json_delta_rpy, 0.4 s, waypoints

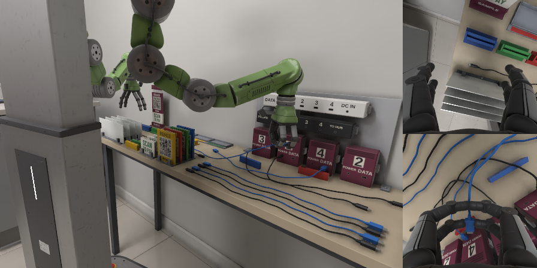R 364 -523 106, 1 0 -100, 81 59 1, 0, tips 19 -6 129, 18 4 129, -18 13 130, -18 -15 130. L 559 341 143, 2 1 -100, 1 -100 -1, 126, tips 18 74 147, 18 -74 147, -18 -74 147, -18 74 147. Base. Camera -489 -654 367, 86 45 -26, 47 -88 2

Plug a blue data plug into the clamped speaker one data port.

{"right": {"position": {"x": 13.7, "y": -13.7, "z": -37.5}, "rotation": {"roll": -0.4, "pitch": -0.6, "yaw": 26.9}, "thumb": {"thumb_x": -0.6, "thumb_y": 18.4, "thumb_z": -14.6}, "index": {"index_x": 0.0, "index_y": -27.4, "index_z": -24.4}, "middle": {"middle_x": 0.0, "middle_y": -29.5, "middle_z": -23.7}, "ring": {"ring_x": 0.0, "ring_y": 31.0, "ring_z": -24.7}}, "left": {"position": {"x": 0.1, "y": 0.1, "z": -0.1}, "rotation": {"roll": 0.0, "pitch": 0.1, "yaw": 0.0}}, "base": {"forward": 0.2, "left": 0.0, "turn_left": 0.0}}
